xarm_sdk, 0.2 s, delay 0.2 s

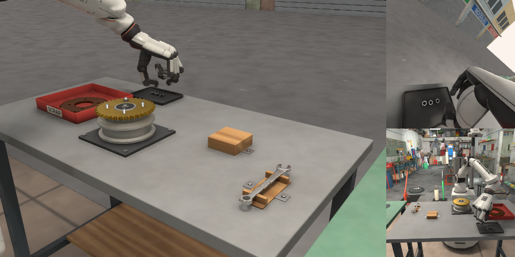R 823 157 46, 4 -3 -100, 80 -60 5, 11, tips 25 44 155, 25 89 156, 9 62 105, -14 57 94, -31 56 85. Base. Camera 18 -751 409, 66 64 -39, 69 -73 -1
arm.set_servo_cartesian([823.1, 157.4, 46.3, 177.0, -0.1, 53.1])
arm.set_gripper_position(67)
arm.move_thumb(24.7, 43.8, 154.9)
arm.move_index(24.9, 89.5, 156.5)
arm.move_middle(9.3, 62.1, 105.0)
arm.move_ring(-13.9, 57.2, 93.6)
arm.move_little(-30.6, 55.8, 84.8)
base.move(0.0, 0.0, 0.0)

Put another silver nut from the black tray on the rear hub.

arm.set_servo_cartesian([832.9, 171.0, 25.1, 177.0, 0.0, 56.4])
arm.set_gripper_position(64)
arm.move_thumb(24.7, 44.1, 154.6)
arm.move_index(24.8, 89.3, 156.5)
arm.move_middle(9.2, 62.2, 105.2)
arm.move_ring(-13.9, 57.3, 93.2)
arm.move_little(-30.4, 55.8, 85.0)
base.move(0.2, -0.2, 0.0)
